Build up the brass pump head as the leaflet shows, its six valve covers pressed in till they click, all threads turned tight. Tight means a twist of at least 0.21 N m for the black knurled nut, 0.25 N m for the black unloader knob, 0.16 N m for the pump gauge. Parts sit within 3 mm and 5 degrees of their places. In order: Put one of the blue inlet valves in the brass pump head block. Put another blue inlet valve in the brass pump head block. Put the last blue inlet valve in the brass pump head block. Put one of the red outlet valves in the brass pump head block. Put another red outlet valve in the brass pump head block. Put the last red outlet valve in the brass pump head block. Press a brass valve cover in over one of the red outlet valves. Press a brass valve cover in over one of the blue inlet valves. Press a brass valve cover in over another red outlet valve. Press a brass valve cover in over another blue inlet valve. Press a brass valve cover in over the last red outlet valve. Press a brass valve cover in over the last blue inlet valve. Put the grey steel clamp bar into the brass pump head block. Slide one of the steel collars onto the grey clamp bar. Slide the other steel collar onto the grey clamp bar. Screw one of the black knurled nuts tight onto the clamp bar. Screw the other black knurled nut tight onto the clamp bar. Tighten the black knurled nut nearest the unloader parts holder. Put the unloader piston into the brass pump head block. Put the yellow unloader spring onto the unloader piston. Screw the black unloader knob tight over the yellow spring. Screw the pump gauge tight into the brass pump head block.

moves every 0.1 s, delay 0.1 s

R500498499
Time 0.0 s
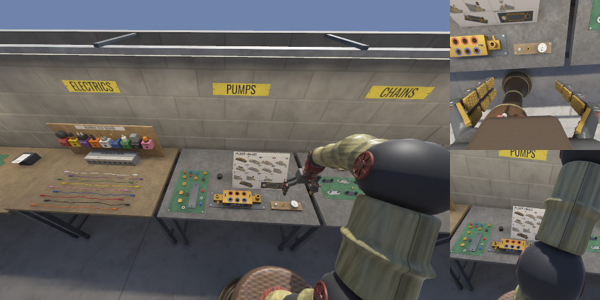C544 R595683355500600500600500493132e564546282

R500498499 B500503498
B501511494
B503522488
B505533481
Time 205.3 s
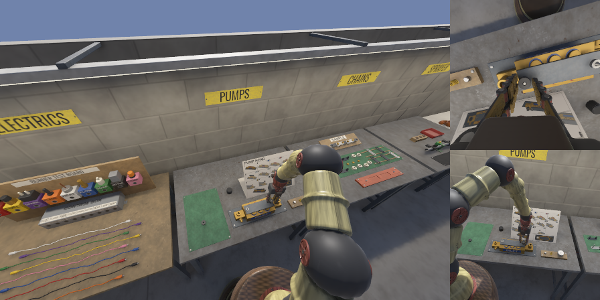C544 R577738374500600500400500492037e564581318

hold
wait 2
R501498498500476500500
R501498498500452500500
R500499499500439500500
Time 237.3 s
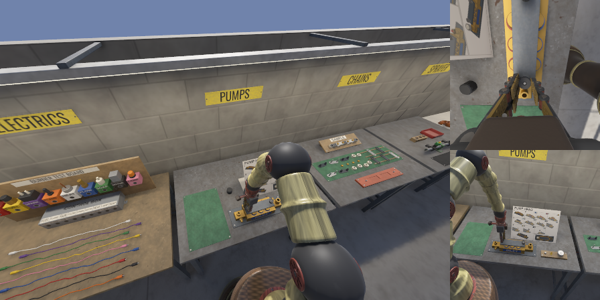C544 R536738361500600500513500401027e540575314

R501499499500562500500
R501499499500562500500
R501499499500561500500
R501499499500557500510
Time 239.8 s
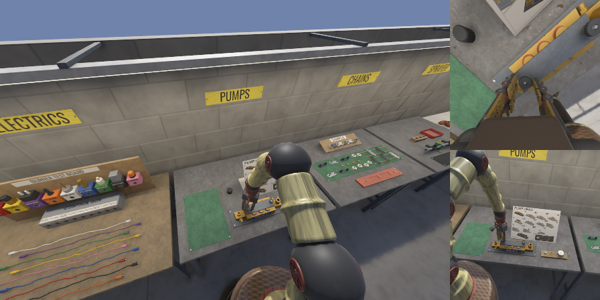C544 R536738361500600499599500483037e540575314

R501499499501438500500
R501498499500438500500
R501498499500439500500
R501498499500439500500
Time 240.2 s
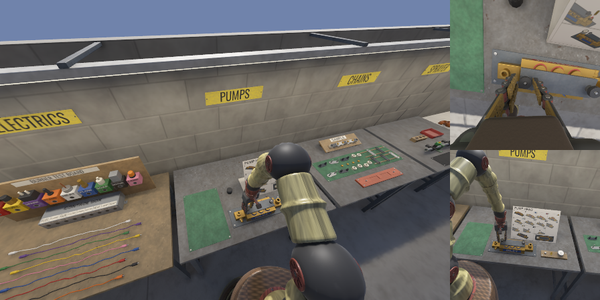C544 R536738361500600499577500564037e540575314

R501499498500438501500
R501498499500438501500
R501498499500439500500
R501498499501439500500
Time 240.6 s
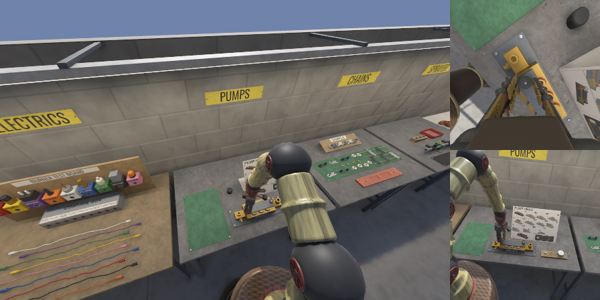C544 R536738361500600499501501600037e540575314

R500499499500438500500
R501498499500442500463
R501498499500462500500
hold
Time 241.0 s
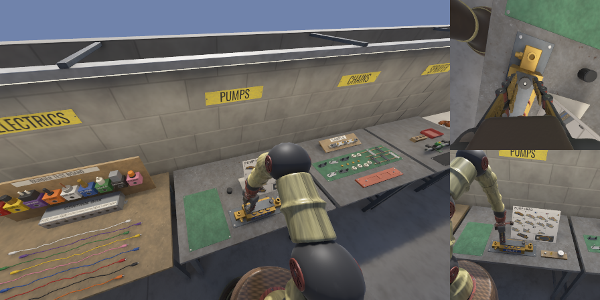C544 R536738361500600499428501569037e540575314

hold
hold
hold
hold
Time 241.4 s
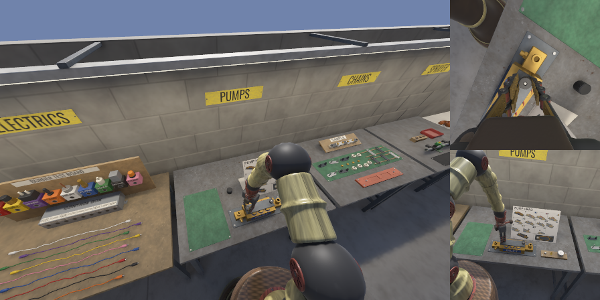C544 R536738361500600499424501565029e540575314

hold
hold
hold
R501498498500504500500
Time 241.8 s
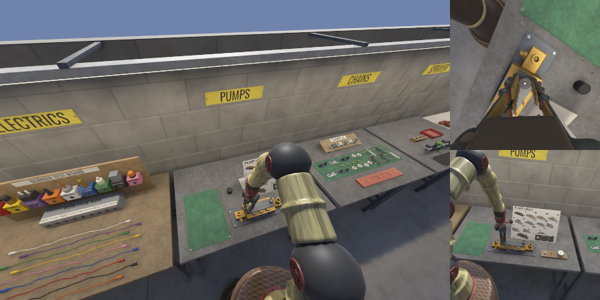C544 R536738361500600500424500565027e540575314

R501498498500524500500
R501498498500546500500
R501498498500559500500
R501499498500562500500
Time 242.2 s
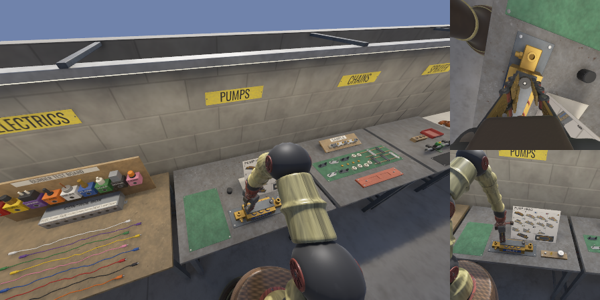C544 R536738361500600500457500590027e540575314

R501499498500562500500
R501499498500562500500
R501499498500562500500
R500499498500562500500
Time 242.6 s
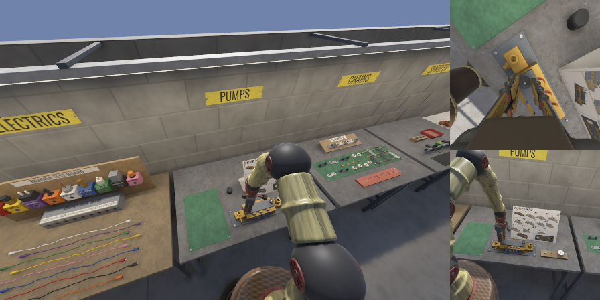C544 R536738361500600500541500591027e540575314

R500499498500562500500
R500499498500561500500
R500499498500561500500
R500499498500562500500
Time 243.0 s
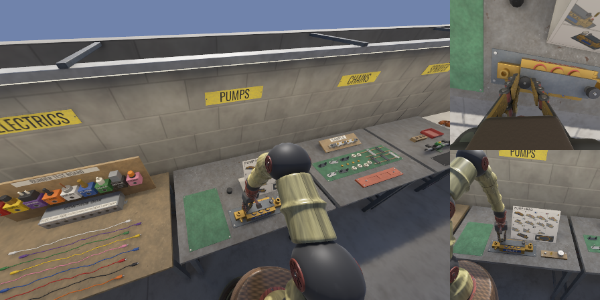C544 R536738361500600499596500529027e540575314

R500499499500562500500
R501498499500562500500
R501498499501562500500
R501498499501562500500
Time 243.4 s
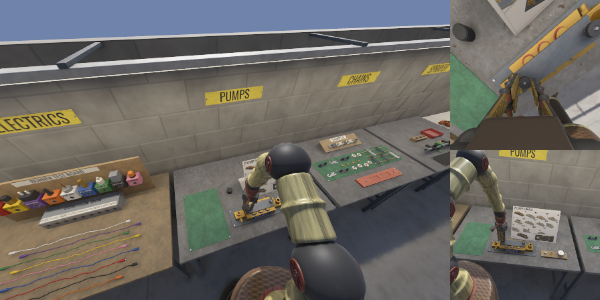C544 R536738361500600499584499445027e540575314

R501498499500561500500
R501498499500561500500
R501498499500562500500
R501498499500562500500
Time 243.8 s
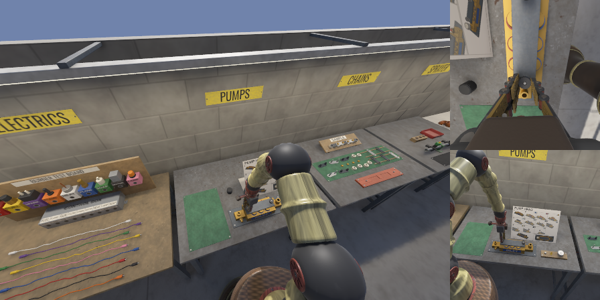C544 R536738361500600499513499401027e540575314

R501498499500562500500
R501499499500561500500
R501499499500561500500
R501499498500558500510
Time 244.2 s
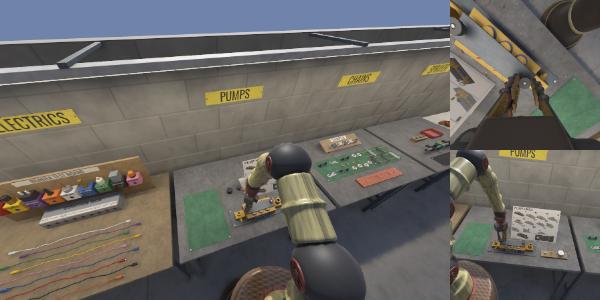C544 R536738361500600499433499426027e540576314

R501498498500538500500
hold
R501498498500502500500
hold
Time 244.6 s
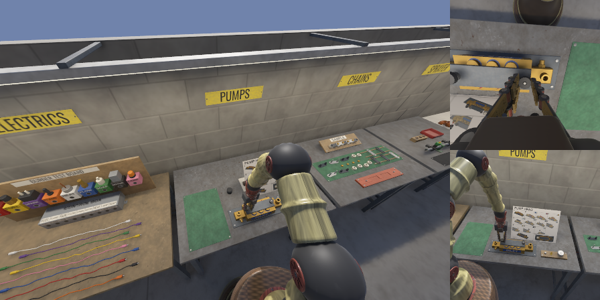C544 R536738361499600500408499462030e540575314

R501499499500500500500
hold
hold
hold
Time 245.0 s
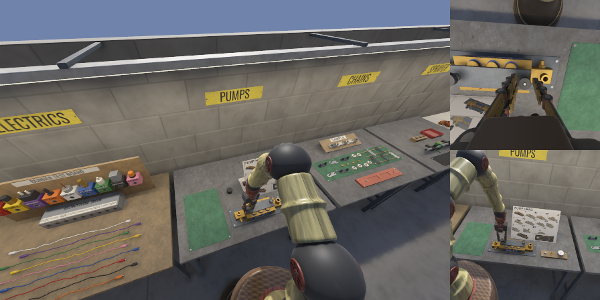C544 R536738361500600499408499462037e540576314

R501498499
hold
hold
R501498499500476500500
R501498499500452500500
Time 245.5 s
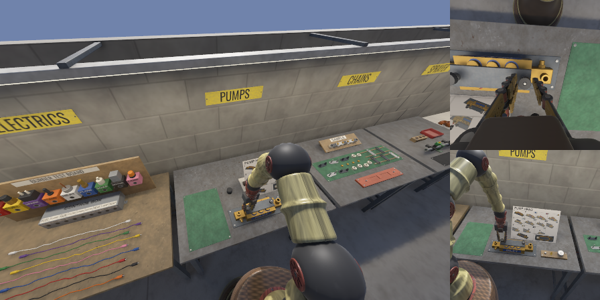C544 R536738361500600499412499452037e540576314

R501498499500440500500
R501499499500439500500
R501499499500439500500
R501498498500439501500
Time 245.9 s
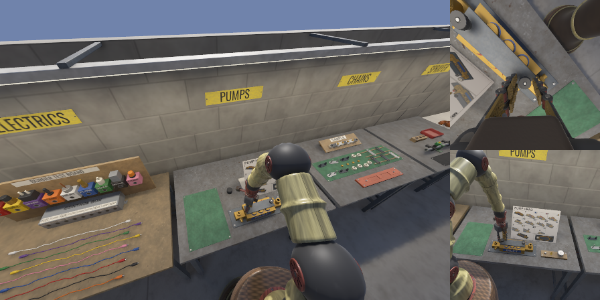C544 R536738361500600499478499402037e540576314

R501498498500439501500
R501498499500438500500
R501499499500438500500
R501498499500439500500
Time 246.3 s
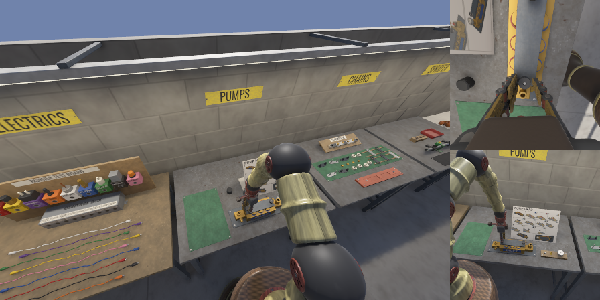C544 R536738361500600499560499420037e540576314

R501498499500439501500
R501498499500439501500
R501499499500439500500
R501499499500439500500
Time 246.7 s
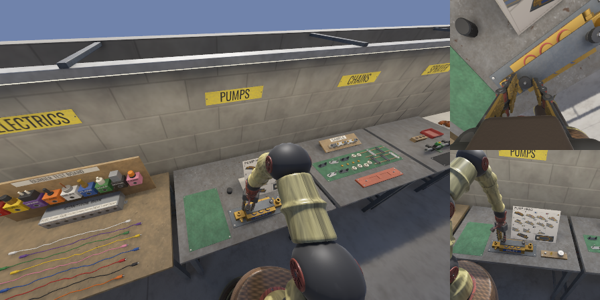C544 R536738361500600499600500493037e540576314

R500498499500438500500
R501498499500438501500
R501498499500439501500
R501499499501439500500
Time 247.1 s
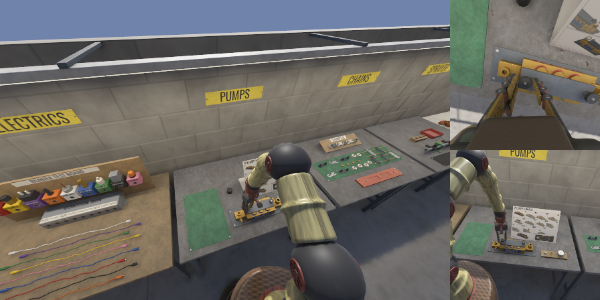C544 R536738361500600499570501571037e540576314

R501499499501439500500
R501498498500439500500
R501498499500439500500
R501498499500438500500
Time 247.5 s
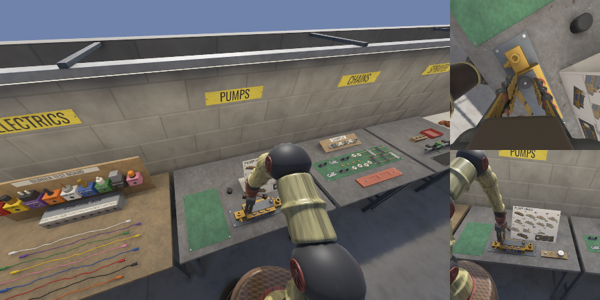C544 R536738361500600499492501600037e540576314

R501499499500438500500
R501498499500443500463
R500498499500463501500
R500498499500485501500
